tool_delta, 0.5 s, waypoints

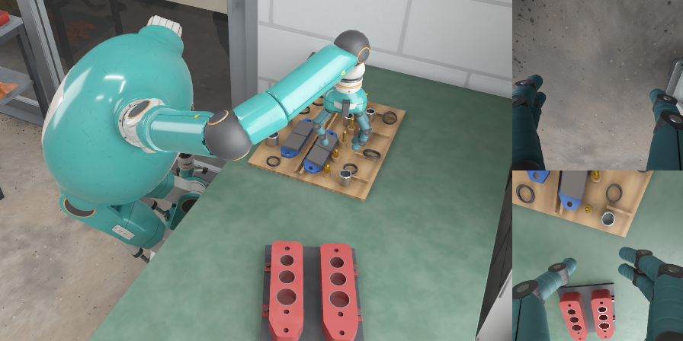R 187 784 948, 1 100 0, 99 -1 -10, 52, tips 0 -35 146, 12 34 147, -12 34 147. L -281 1595 1594, 0 100 0, 3 0 -100, 126, tips 0 75 145, 12 -74 147, -12 -74 147. Base. Camera 1812, 0 68 73, 100 0 0

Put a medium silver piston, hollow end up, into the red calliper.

R498498499500500500501t500499500i500500500m500500500 L500500500500500500500 B525514521
